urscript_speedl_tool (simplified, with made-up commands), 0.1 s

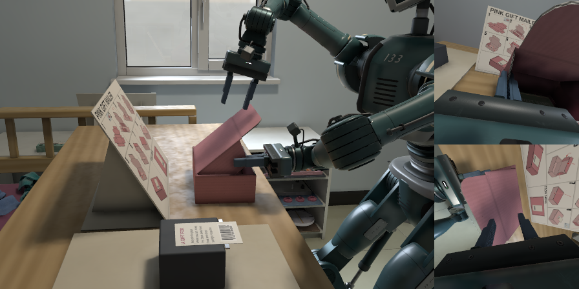R 50 220 1046, -26 96 -1, -96 -26 -7, 48. L 58 350 949, -99 5 -9, -9 -1 100, 2. Base. Camera 458, 1 31 95, 100 -2 0

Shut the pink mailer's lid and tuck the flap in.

right: speedl(in_tool([0.011, -0.001, 0.003, 0.00, 0.00, 0.00]), a=5)
right: rq_move(143)
left: speedl(in_tool([0.000, 0.000, 0.000, 0.00, 0.00, 0.00]), a=5)
left: rq_move(246)
set_base([0.000, 0.000, 0.00])
